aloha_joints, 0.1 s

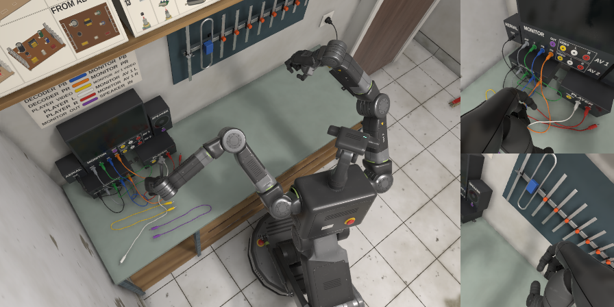R joints 150 -1 -71 45 -83 99 -155, 501 58 529, 0 0 -100, 87 50 0, 8, tips 18 31 106, 18 64 108, 7 43 74, -10 40 66, -22 39 60. L joints 140 22 88 96 -90 -78 -36, 332 656 203, 40 -40 -83, -29 -91 31, 47, tips 15 -4 123, 15 -90 124, 7 -43 74, -10 -40 66, -21 -40 59. Torso joints 135. Base. Camera -269 607 1604, 41 -17 -89, -27 -96 6
[2.451, 0.379, 1.534, 1.681, -1.564, -1.354, -0.622, 0.49, 0.015, -0.004, 0.123, 0.015, -0.090, 0.124, 0.007, -0.043, 0.074, -0.010, -0.040, 0.066, -0.021, -0.040, 0.059, 2.610, -0.013, -1.237, 0.778, -1.441, 1.727, -2.703, 0.08, 0.018, 0.031, 0.106, 0.018, 0.064, 0.108, 0.007, 0.043, 0.074, -0.010, 0.040, 0.066, -0.022, 0.039, 0.060, 0.135, 0.000, 0.000, 0.000]

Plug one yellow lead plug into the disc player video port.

[2.548, 0.398, 1.562, 1.673, -1.625, -1.315, -0.739, 0.49, 0.015, -0.004, 0.123, 0.014, -0.090, 0.124, 0.007, -0.044, 0.073, -0.010, -0.040, 0.066, -0.021, -0.040, 0.059, 2.615, -0.016, -1.237, 0.770, -1.441, 1.729, -2.707, 0.09, 0.018, 0.031, 0.106, 0.018, 0.064, 0.108, 0.007, 0.043, 0.074, -0.010, 0.040, 0.066, -0.021, 0.039, 0.060, 0.134, 0.000, 0.000, 0.000]
